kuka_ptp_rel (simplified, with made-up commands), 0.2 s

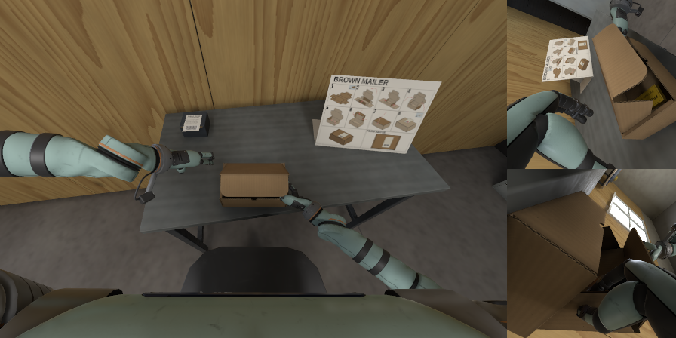R joints -2 40 -40 113 27 13 -87, 391 -111 904, 99 13 -9, -11 97 20, 0, tips 14 36 103, 17 46 104, 3 48 105. L joints 83 84 -96 142 44 -40 41, 379 168 1016, 40 8 -91, -35 93 -7, 78, tips 13 6 105, 18 -85 105, 3 -85 105. Torso joints 309. Base. Head 0 53. Camera 97 0 1426, 55 0 -83, 0 -100 0

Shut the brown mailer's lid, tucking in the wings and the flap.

R: PTP_REL {A1 -0.05, A2 0.02, A3 0.11, A4 0.21, A5 0.07, A6 -0.19, A7 0.02}
L: PTP_REL {A1 5.84, A2 -4.01, A3 -0.17, A4 -1.94, A5 10.84, A6 -5.18, A7 5.89}
L: GRIP(77.6)
SET_torso({t1 -0.9})
